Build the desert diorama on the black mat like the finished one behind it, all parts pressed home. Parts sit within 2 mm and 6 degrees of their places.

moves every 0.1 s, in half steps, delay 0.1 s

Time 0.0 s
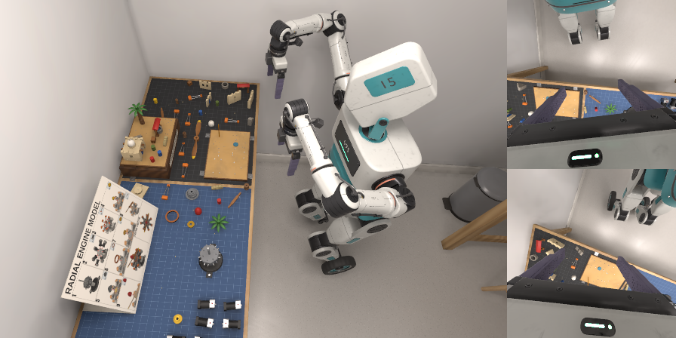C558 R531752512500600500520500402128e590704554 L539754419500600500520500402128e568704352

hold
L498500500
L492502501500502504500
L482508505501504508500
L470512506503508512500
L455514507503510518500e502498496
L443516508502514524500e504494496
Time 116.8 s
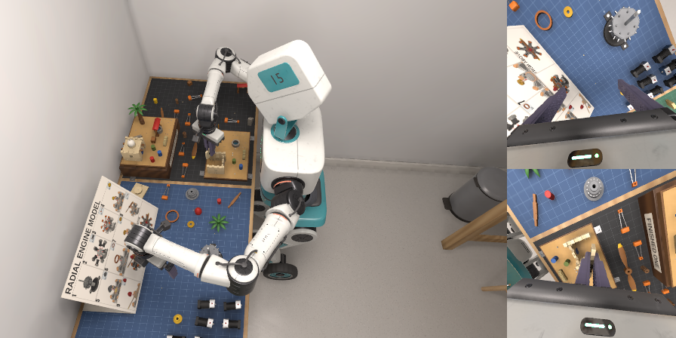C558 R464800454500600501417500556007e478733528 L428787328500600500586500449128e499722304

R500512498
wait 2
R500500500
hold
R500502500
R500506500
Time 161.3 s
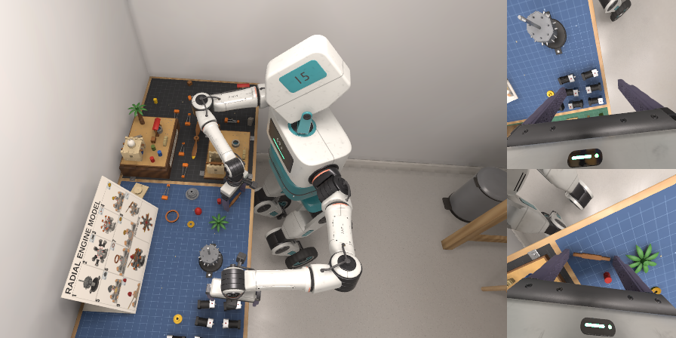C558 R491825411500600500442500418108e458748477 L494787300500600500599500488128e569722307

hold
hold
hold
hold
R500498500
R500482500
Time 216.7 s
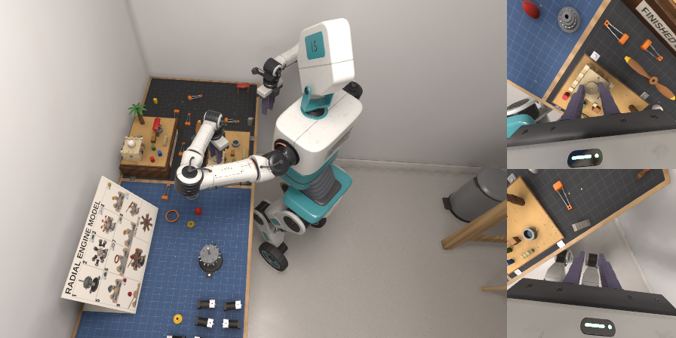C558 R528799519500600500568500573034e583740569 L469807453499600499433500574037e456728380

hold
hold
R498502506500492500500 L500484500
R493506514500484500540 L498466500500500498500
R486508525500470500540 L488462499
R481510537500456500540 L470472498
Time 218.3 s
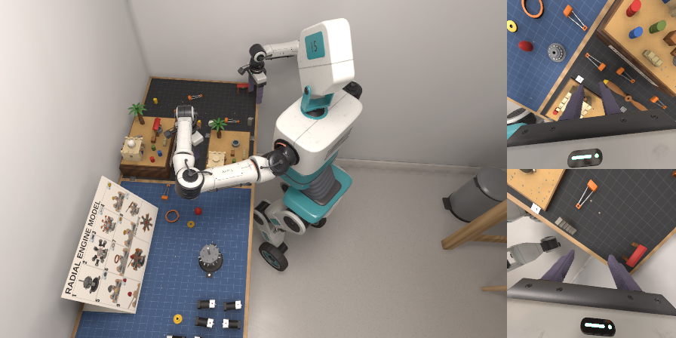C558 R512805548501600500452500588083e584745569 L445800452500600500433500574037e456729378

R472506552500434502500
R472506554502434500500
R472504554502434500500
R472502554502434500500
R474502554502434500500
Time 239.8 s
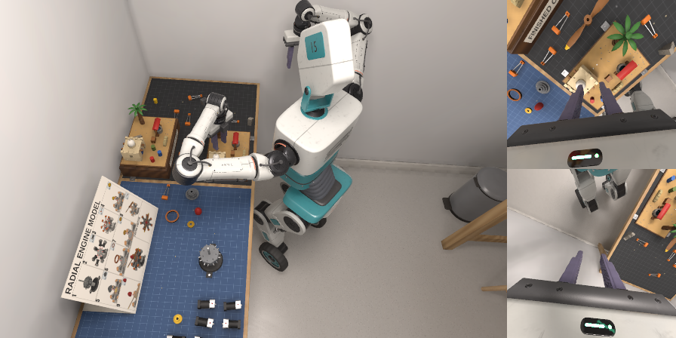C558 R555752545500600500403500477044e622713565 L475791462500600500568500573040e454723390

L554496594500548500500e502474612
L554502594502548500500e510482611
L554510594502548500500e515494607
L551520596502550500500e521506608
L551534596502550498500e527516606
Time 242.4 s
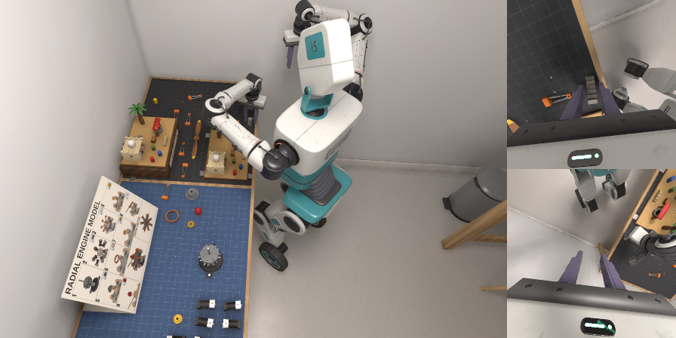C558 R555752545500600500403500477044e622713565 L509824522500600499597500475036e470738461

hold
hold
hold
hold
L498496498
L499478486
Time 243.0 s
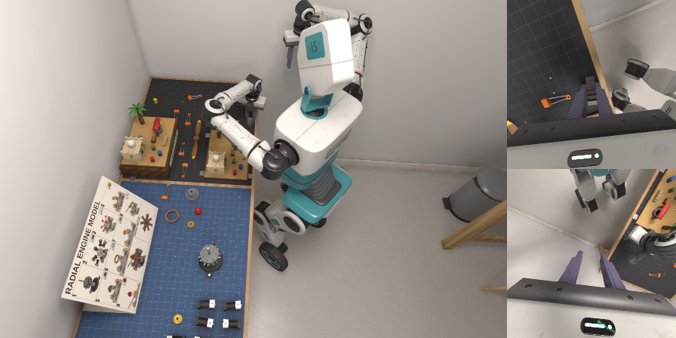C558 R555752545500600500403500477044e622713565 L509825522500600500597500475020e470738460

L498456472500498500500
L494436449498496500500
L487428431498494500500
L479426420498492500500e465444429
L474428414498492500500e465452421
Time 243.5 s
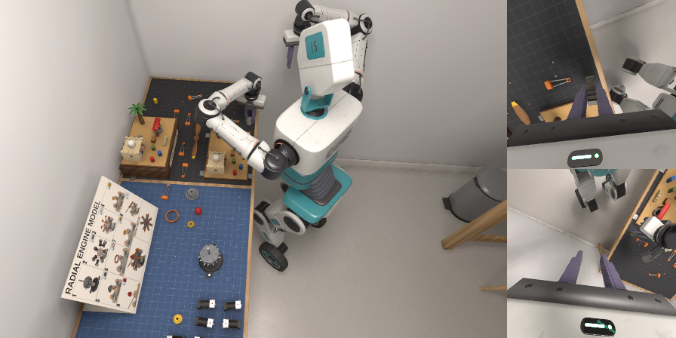C558 R555752545500600500403499477044e622713565 L507812512500600501598500478020e464730452

L468438414498492500500e466464413
L460452417498492500500e468476412
L453464425498492500500e472486412
L447474428498492500500e476496410
L440486434498492500500e480504410
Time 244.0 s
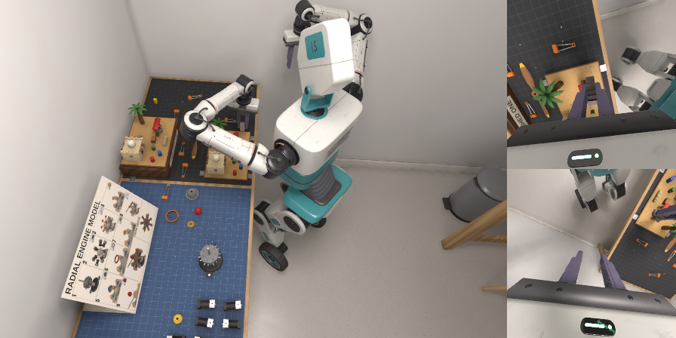C558 R555752545500600500403499477044e622713565 L496797488500600501599500486020e454721423

L434494439498492500500e484510413
L430500445498492500500e490516419
L427508451498494500500e493520423
L435514461498494500500
L446520472
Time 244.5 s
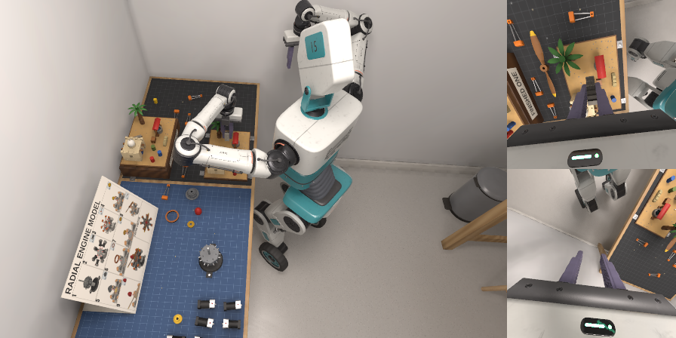C558 R555752545500600500403499477044e622713565 L478796473501600500600499493020e451726401

L463530483500498502500
L479538490500498502500
L490548495
L498558500
L500560500
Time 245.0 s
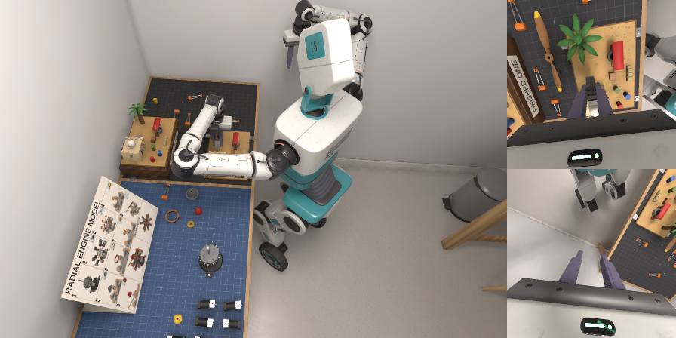C558 R555752545500600500403499477044e622713565 L471805470500600500600500495020e451731397

L500554500
L500540500
L500526502
L500514502
hold
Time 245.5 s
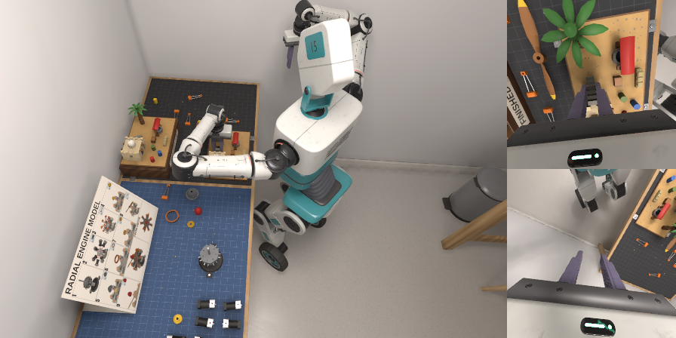C558 R555752545500600500403500477044e622713565 L470818470500600500600500495020e450736399

hold
hold
L500500496
L500502494
L500504496
L500504498
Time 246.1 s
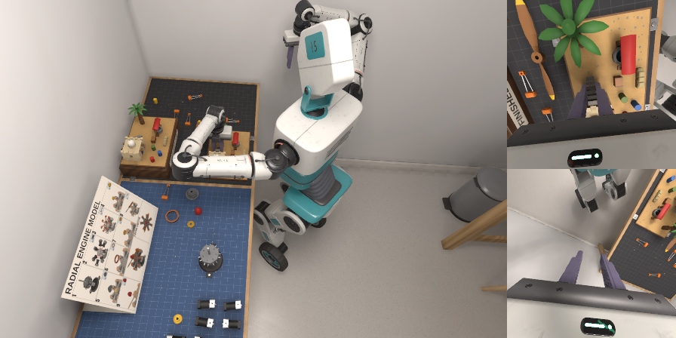C558 R555752545500600500403500477044e622713565 L471818469500600500600500495020e450736398

L500508498
L500514498e500498500
L500520500
L500522500
L500524500
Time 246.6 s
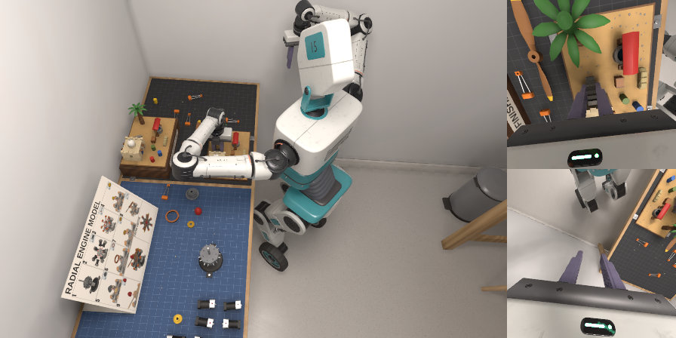C558 R555752545500600500403500477044e622713565 L471821469500600500600500495020e450737399

L500532500
L500534498
L500530498
L500518498
L500506498
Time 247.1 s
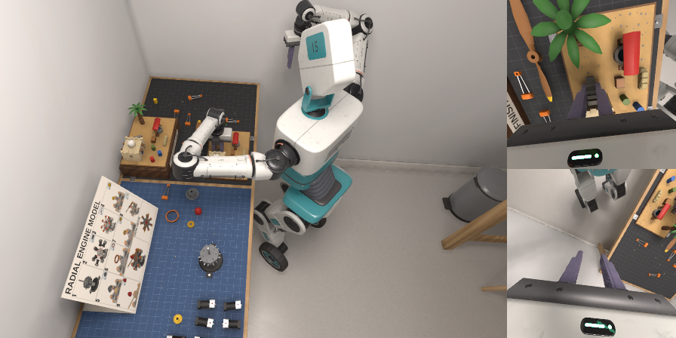C558 R556752545499600500403499477044e622713565 L471821469500600500600500495020e450737399

L500502500
hold
hold
hold
L500502500500500500510
hold
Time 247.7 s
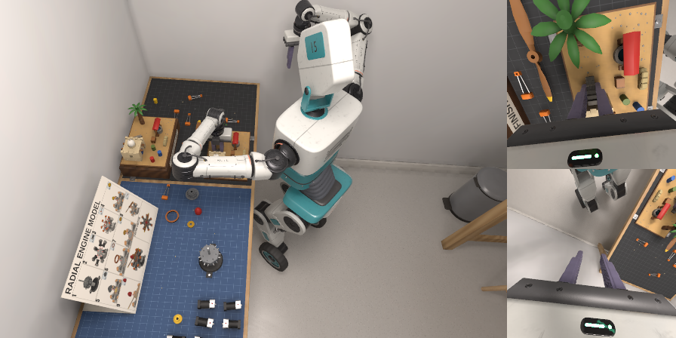C558 R555752545500600500403500477044e622713565 L471821469500600500600500495020e450737399

hold
hold
L502498500
L500482500
L500462500
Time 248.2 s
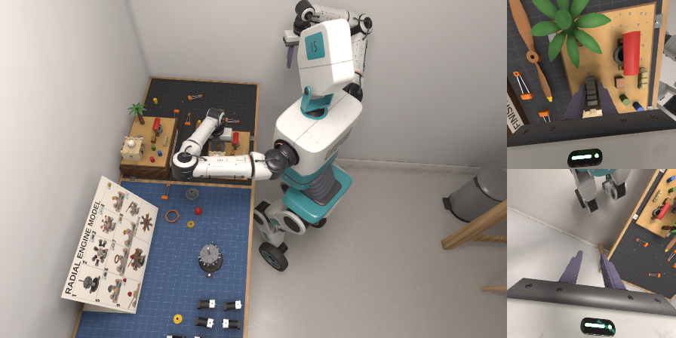C558 R555752545500600500403500477044e622713565 L471821469500600500600500495030e450737399

L500438500
L500418500
L500408500e509458493
L500410500
L500424500500500500500
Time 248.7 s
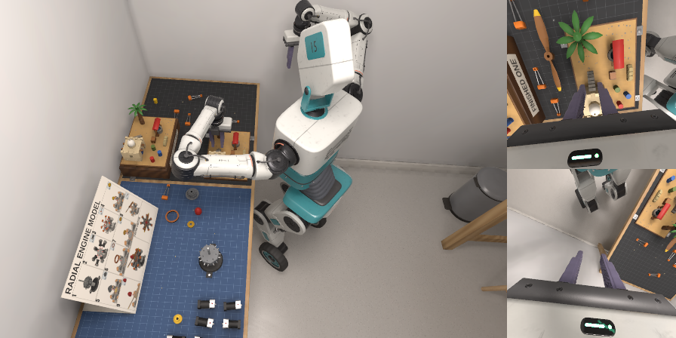C558 R555752545500600500403500477044e622713565 L471801469500600500600500495030e451730396

L500442500
L500462500
L500478500
L500490500
hold
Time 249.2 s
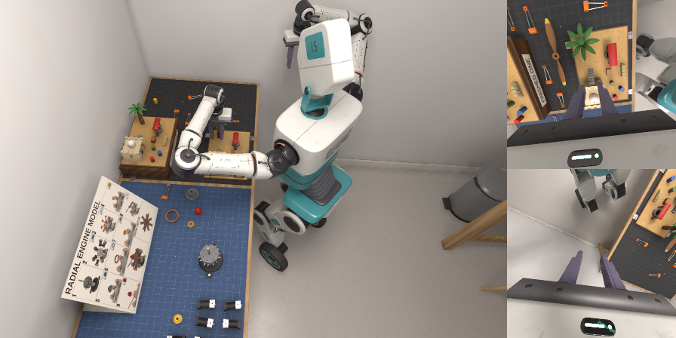C558 R555752545500600500403500477044e622713565 L471789469500600500600500495030e452725395

hold
hold
L513484485
L528466468
L539452457
L541448455
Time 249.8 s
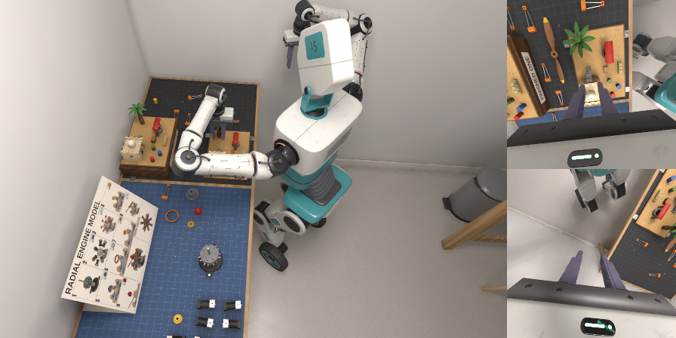C558 R555752545500600500403500477044e622713565 L473785466500600500600500495030e453724393

L539452459
L533460464e512482477
L520476477
hold
hold
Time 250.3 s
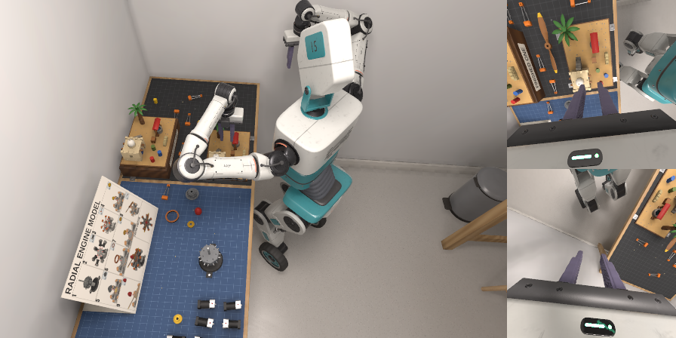C558 R555752545500600500403500477044e622713565 L482774456499600501600501495030e456720386

hold
hold
hold
hold
hold
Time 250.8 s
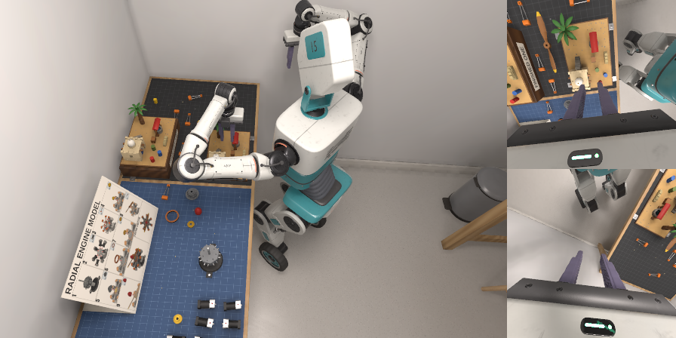C558 R555752545500600500403500477044e622713565 L483774456500600500600500495030e456720386

hold
hold
hold
hold
hold
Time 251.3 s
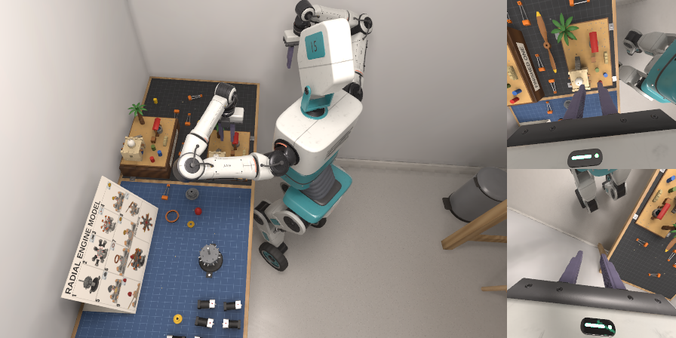C558 R555752545500600500403500477044e622713565 L482774456500600500600500495030e456720386

done
